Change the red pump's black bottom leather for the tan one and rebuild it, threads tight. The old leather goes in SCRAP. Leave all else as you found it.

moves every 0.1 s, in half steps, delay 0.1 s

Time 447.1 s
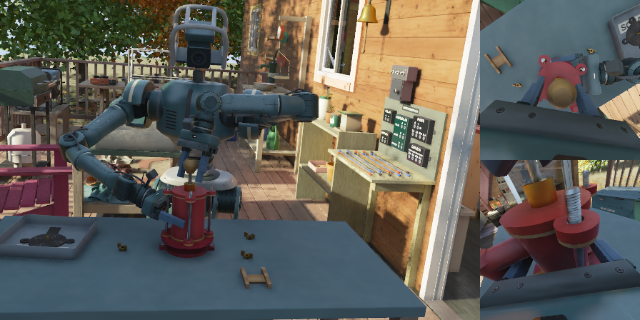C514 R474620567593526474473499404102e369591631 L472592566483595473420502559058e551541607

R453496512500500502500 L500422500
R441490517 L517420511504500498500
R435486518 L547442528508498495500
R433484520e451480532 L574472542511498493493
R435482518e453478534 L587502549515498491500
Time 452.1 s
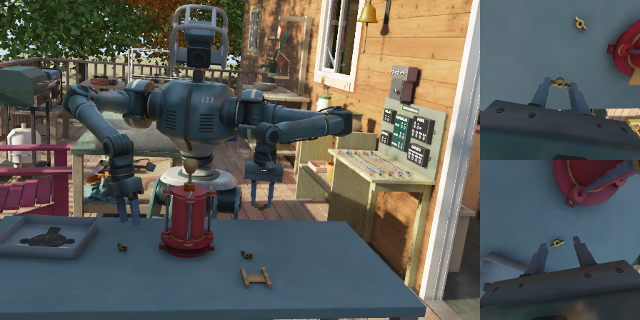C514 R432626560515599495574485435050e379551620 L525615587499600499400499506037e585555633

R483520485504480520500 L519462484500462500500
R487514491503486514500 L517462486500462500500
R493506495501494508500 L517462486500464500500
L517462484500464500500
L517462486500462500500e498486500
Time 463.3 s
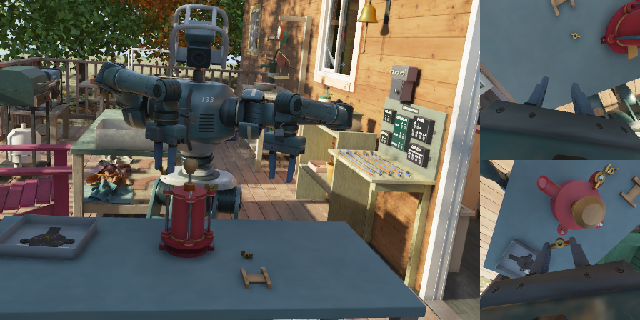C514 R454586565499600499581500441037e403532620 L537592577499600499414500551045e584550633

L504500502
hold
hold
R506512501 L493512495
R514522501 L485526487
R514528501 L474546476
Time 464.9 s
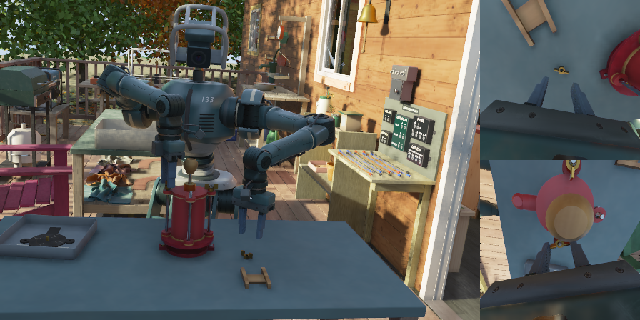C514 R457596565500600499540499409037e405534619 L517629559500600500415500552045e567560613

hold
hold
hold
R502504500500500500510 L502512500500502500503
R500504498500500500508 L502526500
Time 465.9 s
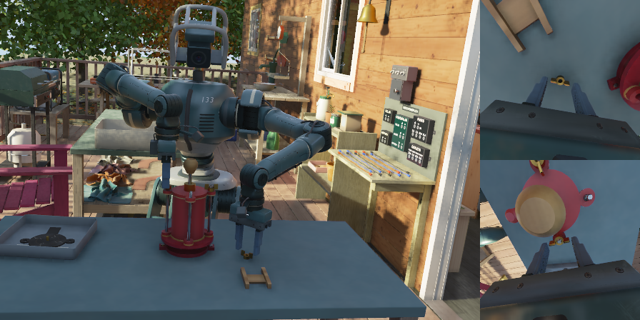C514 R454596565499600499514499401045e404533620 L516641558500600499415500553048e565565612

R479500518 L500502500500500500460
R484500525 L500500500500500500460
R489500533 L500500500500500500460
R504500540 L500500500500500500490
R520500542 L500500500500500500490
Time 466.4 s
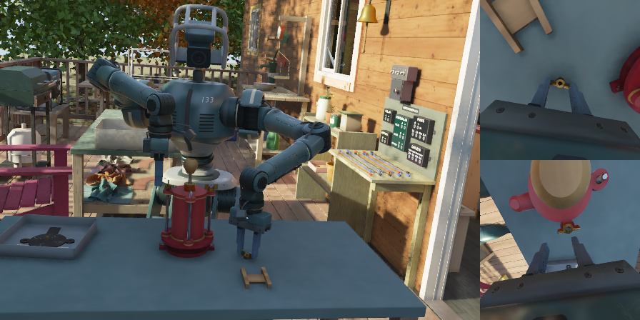C514 R449597570499600499514499401045e396529622 L516642558500600499415500553037e564565612

R541502531 L500500500500500500490
R553500513 L500498500
R555500491 L500482500
R544500472 L502462500
R514502459 L506438503500490500500
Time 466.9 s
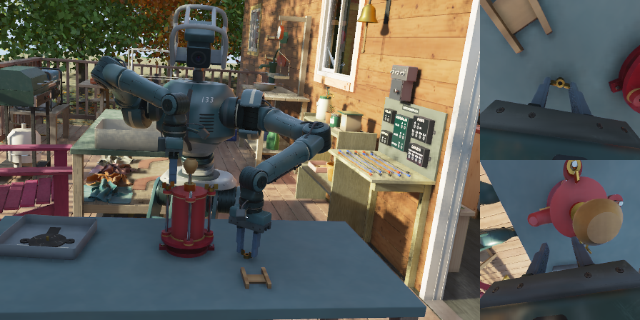C514 R460597576499600499514499401045e402529622 L516641558500600499415500553037e565565612

R488502453 L511422509500478500500
R463500463 L515430515500470500500
R446500483e468494503 L517446515500466500500
R442500505 L520458516500462500500
R454500528 L520462516502462500500e518480517
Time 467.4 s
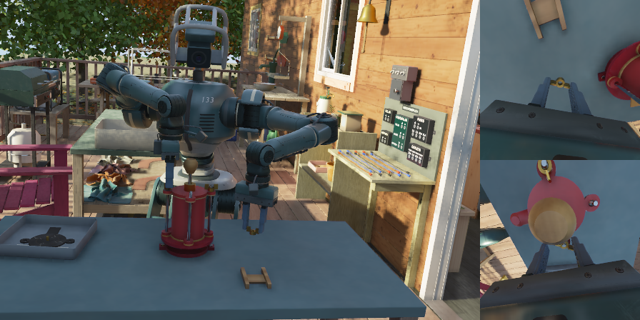C514 R455597567499600499514499401045e403532620 L520623561499600499406500534037e570558616

R482500544 L520462516502462500500
R510500547 L520462516500462500500
R537500537 L520462516500462500500
R554500519 L520462516500464500500
R556500495 L521462516500464500500
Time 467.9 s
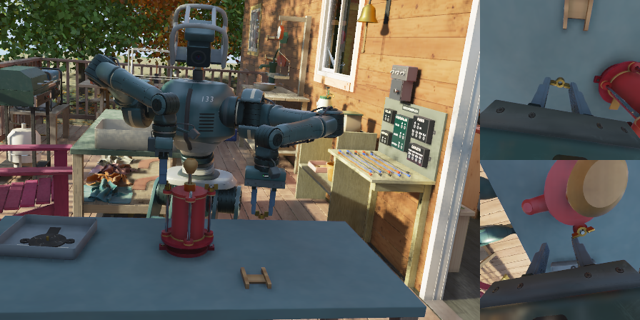C514 R453597576499600499514499401045e396527623 L525613566500600499400500498037e575554622

R548500476 L521462516500462500500
R521500460 L521462516502462500500
R492502455 L520462516502462500500
R466500461 L517462515500462500500
R448500476 L519462514500462500500
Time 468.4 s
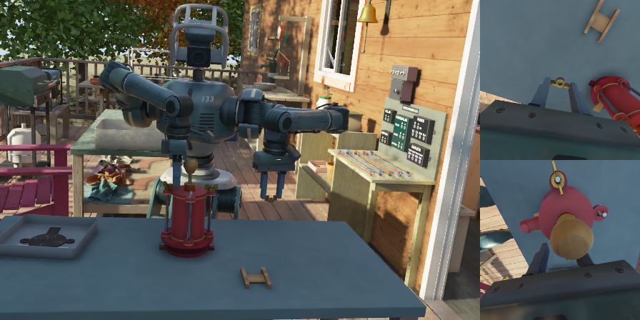C514 R461597570499600499514500401045e406532620 L530602570500600499407499462037e580552627

R442500501 L520462516500464500500
R450500522 L518462517502464500500
R477500540 L520460516502462500500
R504500548e485476513 L520462516500464500500
R532500539 L515470515500470500500e507490515
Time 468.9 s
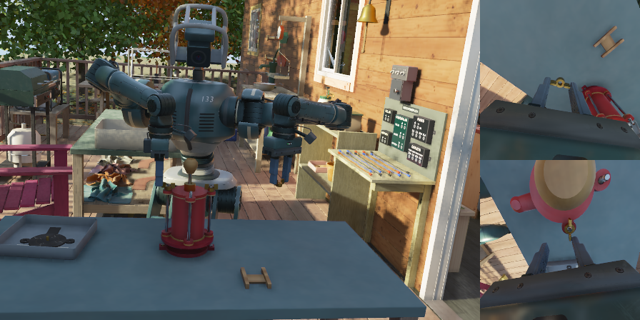C514 R450597571500600499514499401045e395530622 L536591575499600499427499432037e583550632

R550500524 L511480509500478500500
R556500501 L506490503
R552500479 L504498502500498500500
R527500462
R500502454
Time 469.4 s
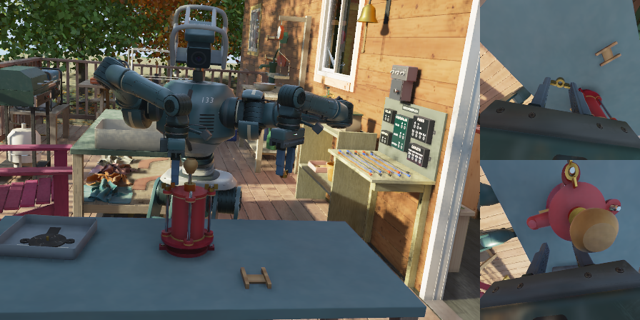C514 R461597575499600499514499401045e404529621 L538587577499600499439499421037e584549634

R487502465 L498500498
R486502481
R495500488
R503500488
R505500492
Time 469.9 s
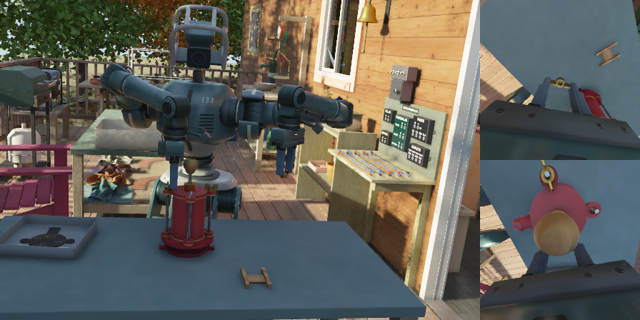C514 R460597567500600499514499401045e407533620 L538586577499600499439499421037e584548634

R502500498
hold
hold
R500486500 L490500495500496500500
R496470498500498500500 L475500488500490500500
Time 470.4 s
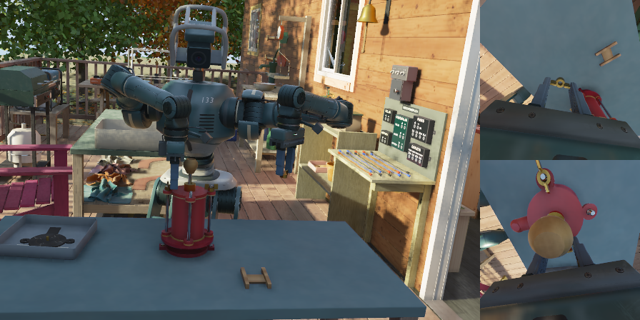C514 R461597566499600499514499401045e408534619 L538587577499600499439499421037e584548634

R478458496500490500500 L452500480500482500500
R455456494500482500500 L431500472500476500500
R435470490500474500500 L417500465500470500500
R421488487500468500500e446490507 L410500462500468500500
R417496487500466500500 L408502460500466500500
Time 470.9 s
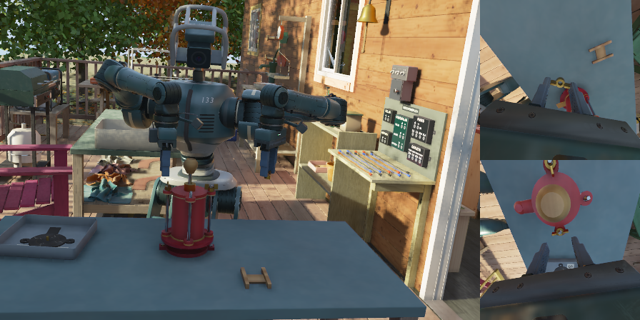C514 R452588565499600499527499404045e402530621 L524587571500600499455499411037e575545623

R417496487500466500500 L410502460500466500500
R417496487502464500500 L410500462500468502500
R417496487500464500500 L408500462498468502500e420484455
R417496487500466500500 L408502460498466500500e414484459
R415498487500466502500 L410500460498466500500
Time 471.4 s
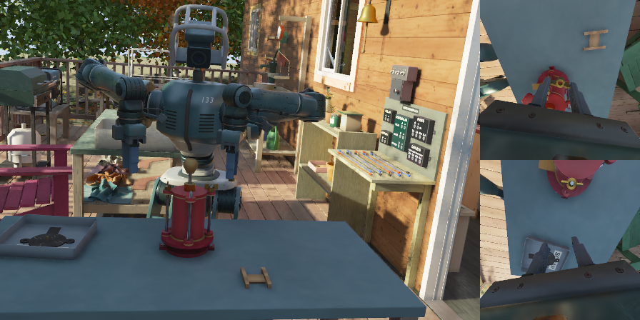C514 R429587561500600499557499418045e386531624 L498587559499600500485500401037e555541608

R419498487500466500500 L416502463500470500500
R427498488500468500500 L425502468500474500500
R445496493500476500500 L446500479498480500500
R465496495500486502500 L469500487498488500500
R486498497500494502500 L487500493
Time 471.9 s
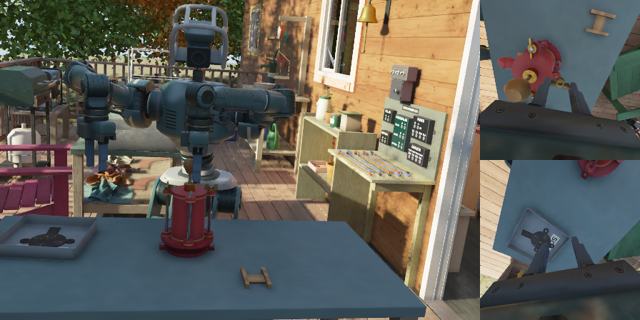C514 R408586558500600499578500438045e376533626 L477587550500600499512499401037e532540601

L496500498500498502500
hold
hold
hold
hold
L501510506
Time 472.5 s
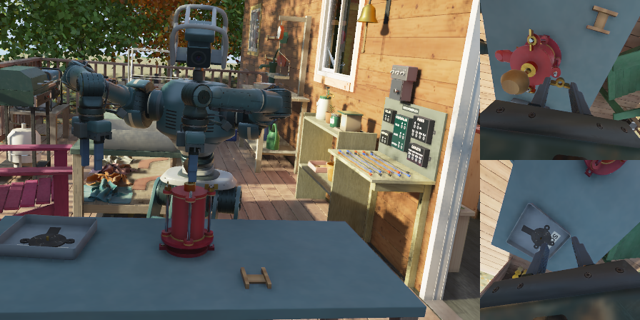C514 R406586558499600500580500440045e375533626 L475587549499600499515499401037e530540601

L499522512
L497528512
L497528510
L499526506
L500522502
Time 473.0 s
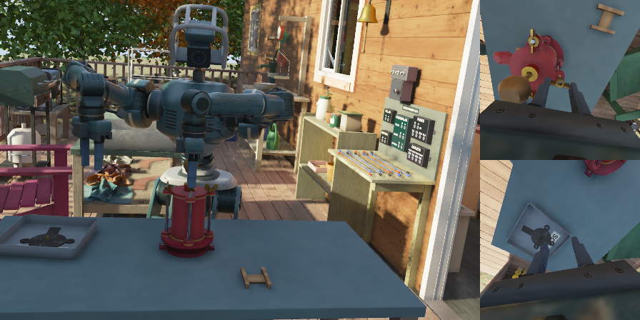C514 R406586558499600500580500440045e375533626 L475593552499600499515499401037e532542600

L500520500
L500516500500506500500
L500508500500542500500
L502502500500582498500
L502502500500600498500
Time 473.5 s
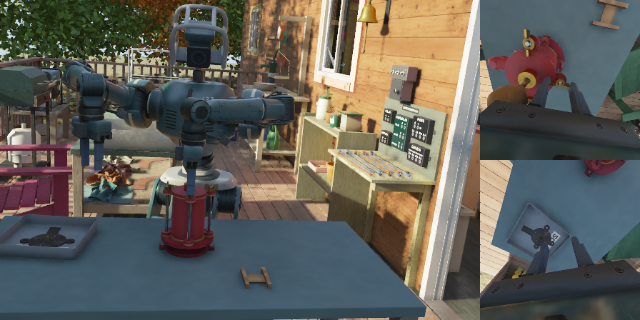C514 R406586558499600500580500440045e375533626 L475597552499600499501499400037e533544600

L502502500500604500500
L502502500498604500500
L502502498498604500500
L502502498500602500500
L502502498498596500500
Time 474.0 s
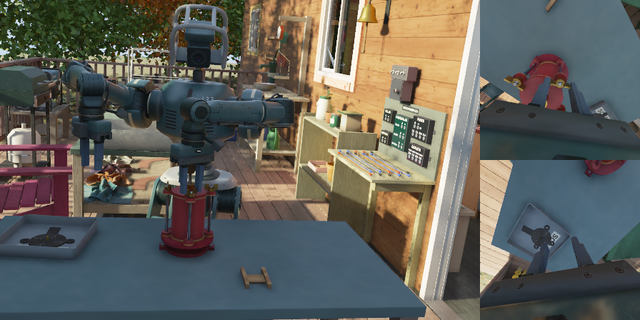C514 R406586558499600500580500440045e375533626 L475597552500600500418499443037e533546600

L500502498498560500500
hold
hold
L500502498500500500500
hold
hold
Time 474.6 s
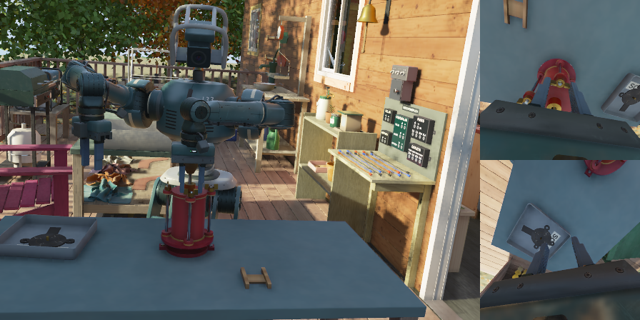C514 R406586558499600500580500440045e375533626 L475597552500600499401500485037e533547599

L500502498500500500510
L500502498500500500508
hold
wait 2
L501498506
L499496512
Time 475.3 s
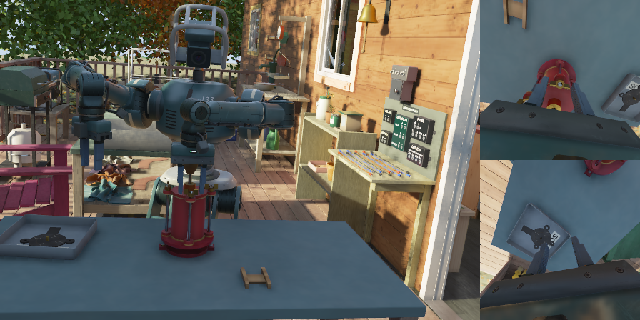C514 R406586558499600500580500440045e375533626 L475597552500600500401500486045e533547599

L500496518
L500500524
L508502523
L518500521
L527500516e533492511
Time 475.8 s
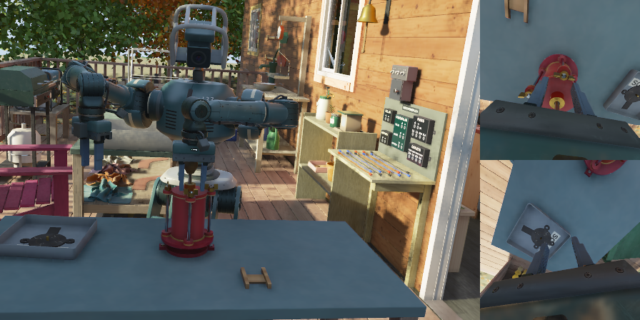C514 R406586558499600500580500440045e375533626 L475597557500600499401500485045e537547600

L533500511
L538500497
L542500480500500500500
L533502459
L513502447
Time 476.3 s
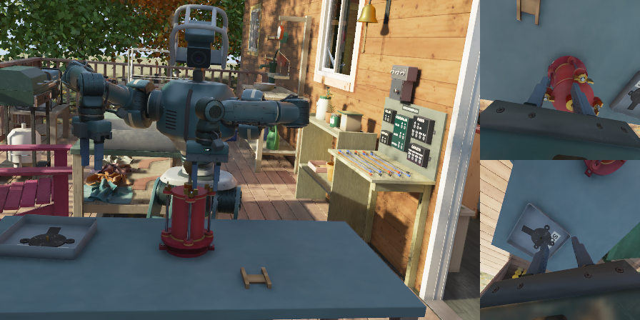C514 R406586558499600500580500440045e375533626 L485597558499600499401499485045e545546603

L491502447
L470502458
L457500486
L453500512
L465500537
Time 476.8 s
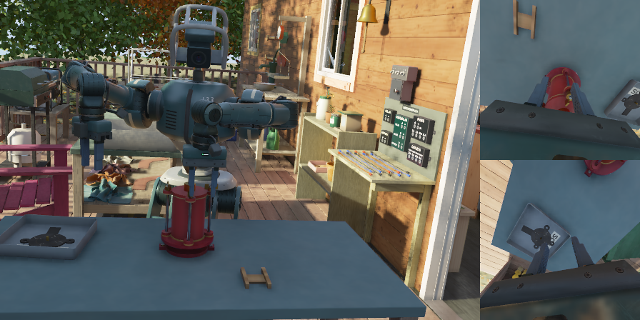C514 R406586558499600500580500440045e376533626 L482597547500600500401500486044e535547600

L481500554
R500500502 L505498556
L528498544
L544500516
L547502490
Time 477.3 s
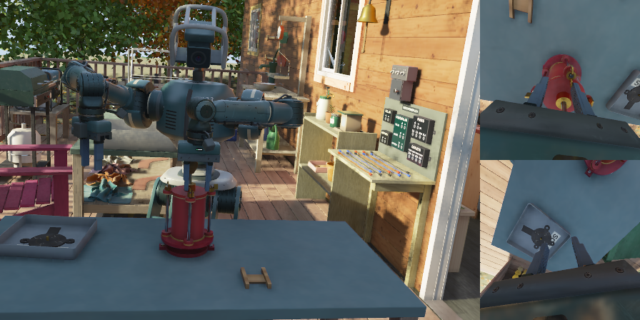C514 R406586558499600500580500440045e375533626 L479597559500600499401499485045e541547602

L537502465
L521500446
L495500444
L474502454
L458502482
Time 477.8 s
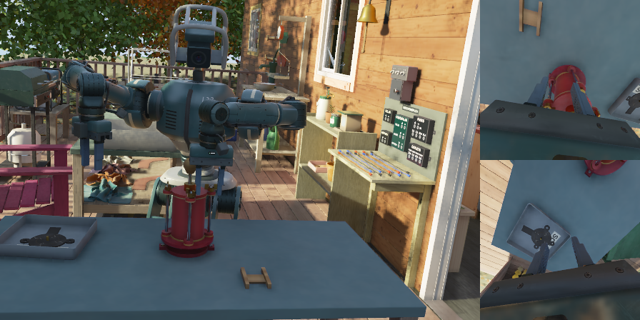C514 R406586558499600500580500440045e375533626 L486597550499600500401499485045e541548601

L455500508
L461500534
L474498550
L501498556
L524500548
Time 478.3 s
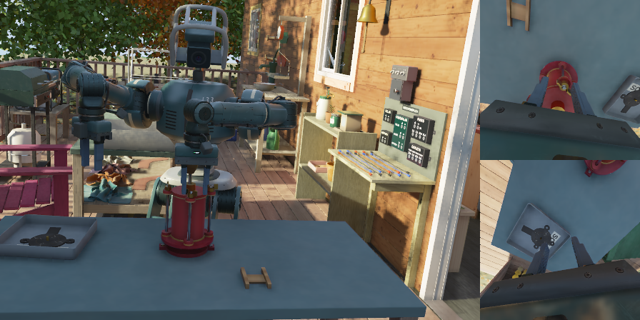C514 R406586558499600500580500440045e375533626 L477598553500600499401500485045e535547600

L540500523
L546500496
L539500468
L526502450
L501502446
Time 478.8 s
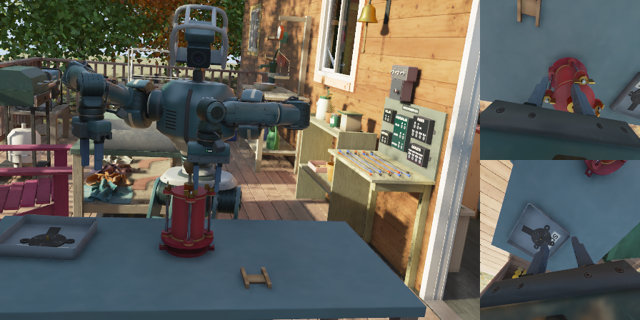C514 R406586558499600500580500440045e375533626 L485597556499600499401499486045e545548603

L480502452
L462500475
L454498500
L464500519e488490499
L479500530
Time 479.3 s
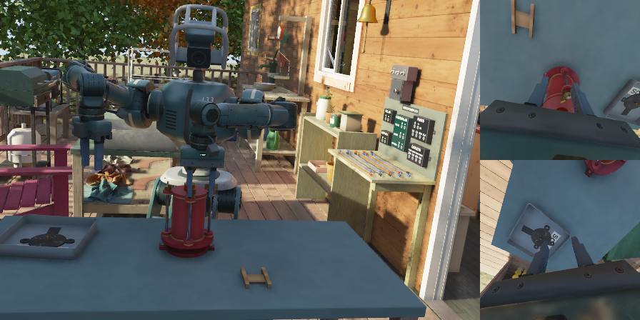C514 R406586558499600500580500440045e375533626 L480598548500600500401500485044e534548600

L493500531
L496500522
L491500507
L483500493
hold
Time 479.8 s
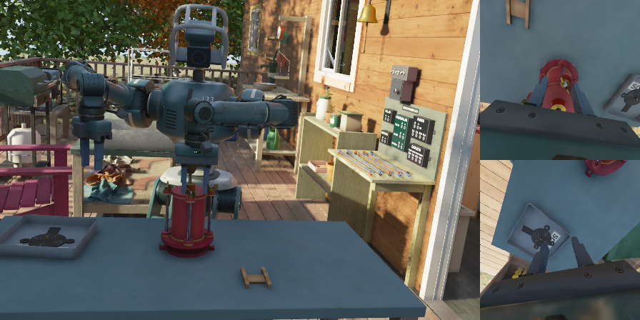C514 R406586558499600500580500440045e375533626 L476598553500600499401499485045e535547600

hold
L500498500
L500498498500500500493
hold
L500500500500500500493
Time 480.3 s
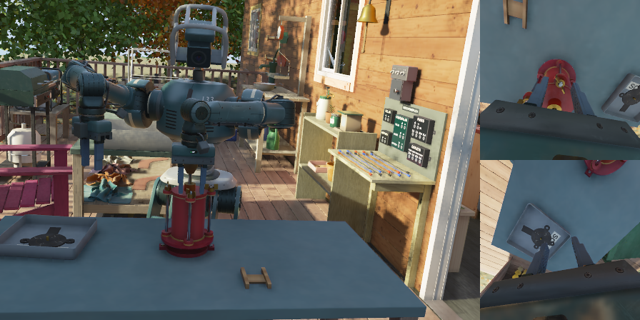C514 R406586558499600500580500440045e375533626 L475598552500600499401500485040e533547600

hold
L500500500500500500493
hold
L500500500500500500493
hold
